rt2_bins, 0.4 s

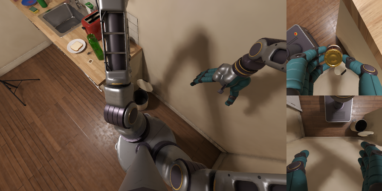R 525 -82 1226, 0 0 -100, 0 100 0, 202, tips 0 -119 232, 37 116 235, 0 116 235, -37 116 235. L 284 556 873, -15 9 -99, 56 83 -1, 58, tips 0 42 231, 37 -41 235, 0 -44 235, -37 -29 232. Camera 16 42 1890, 26 24 -93, 68 -73 0

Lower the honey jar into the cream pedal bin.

0 128 128 128 128 128 128 0 128 128 128 128 128 128 128 128 128 128 128 128 154 101 74 128 127 84 201 128 128 128 128 128 128 128 128 128 128 128 128
